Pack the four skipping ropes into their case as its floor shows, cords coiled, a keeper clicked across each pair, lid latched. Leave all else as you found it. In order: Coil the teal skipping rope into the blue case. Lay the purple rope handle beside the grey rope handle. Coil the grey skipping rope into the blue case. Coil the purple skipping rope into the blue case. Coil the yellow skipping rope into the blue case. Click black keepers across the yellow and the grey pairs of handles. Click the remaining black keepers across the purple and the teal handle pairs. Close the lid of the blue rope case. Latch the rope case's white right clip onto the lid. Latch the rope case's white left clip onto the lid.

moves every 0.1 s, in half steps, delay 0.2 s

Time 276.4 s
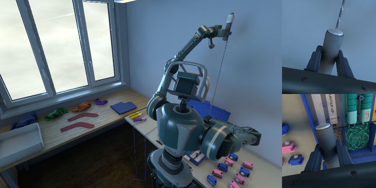C526 R633734481507600506438500578030e662663414 L648520507592505538461500592030e557577506

R497566478493500509500 L513504482
R495556470 L513504482
R491546465498500502500e501518482 L513502482500500502500
R480532463e503512481 L511502482
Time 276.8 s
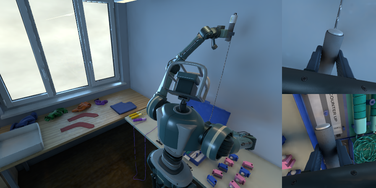C526 R633749478501600500439500579030e660671412 L651521503592505539461500592030e559577504

R472518460e505510479 L509502482
R461510455e505510477 L510502484
R457508454e503510479 L510502488
R459506460e502510484 L509502491
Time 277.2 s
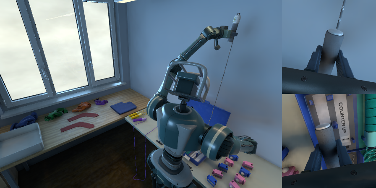C526 R628755469500600500439500579030e661674407 L653521499592506539461499592030e561577501

R467502469e500508488 L505502493
R481502481e501504494 L503500495
R493500495
hold
